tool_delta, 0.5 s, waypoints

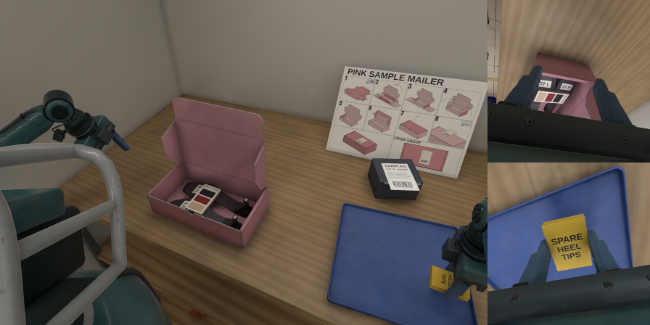R 403 624 315, 0 100 0, -46 0 -89, 49. L -391 510 653, 30 93 19, 25 -27 93, 70. Base. Camera 695, -4 64 76, 100 6 0

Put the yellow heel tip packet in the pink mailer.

R385519474501495559495 L500500500 B500500500
